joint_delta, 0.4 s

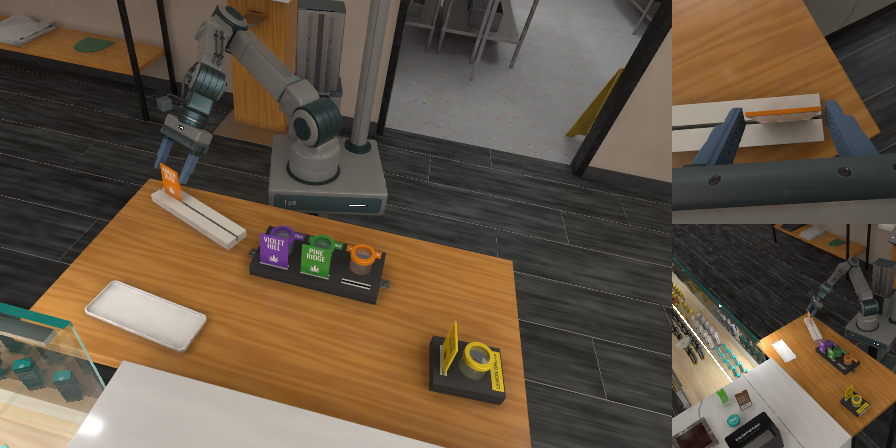R joints 136 68 112 138 -88 62 -129, 292 -349 94, 47 -38 -80, -62 -78 1, 72. Torso joints 402. Camera 1151 -70 748, -72 11 -68, 5 99 10

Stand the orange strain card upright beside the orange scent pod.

R500500500500500500500484
